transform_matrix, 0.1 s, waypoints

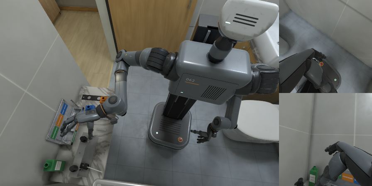R 456 -491 1065, 74 -27 -61, 17 -81 56, 96, tips 17 -13 122, 29 106 123, 6 107 125, -18 107 121. L 195 139 662, 11 -76 -64, -26 -64 72, 96, tips 17 13 122, 29 -106 123, 6 -107 125, -18 -107 121. Base. Camera 510 -174 1700, -46 -15 -87, -28 96 -2
right matrix: 0.647 0.168 0.743 0.456 0.517 -0.813 -0.267 -0.491 0.560 0.557 -0.613 1.065; gripper: 0.096; thumb: 0.017 -0.013 0.122; index: 0.029 0.106 0.123; middle: 0.006 0.107 0.125; ring: -0.018 0.107 0.121
left matrix: 0.960 -0.259 0.108 0.195 -0.087 -0.638 -0.765 0.139 0.267 0.725 -0.635 0.662; gripper: 0.096; thumb: 0.017 0.013 0.122; index: 0.029 -0.106 0.123; middle: 0.006 -0.107 0.125; ring: -0.018 -0.107 0.121
base: 0.000 0.000 0.000

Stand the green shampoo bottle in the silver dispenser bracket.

right matrix: 0.661 0.146 0.736 0.454 0.492 -0.825 -0.278 -0.495 0.567 0.546 -0.617 1.067; index: 0.029 0.106 0.124
left matrix: 0.958 -0.264 0.111 0.195 -0.089 -0.643 -0.761 0.138 0.272 0.719 -0.639 0.663
base: 0.000 0.000 -0.001
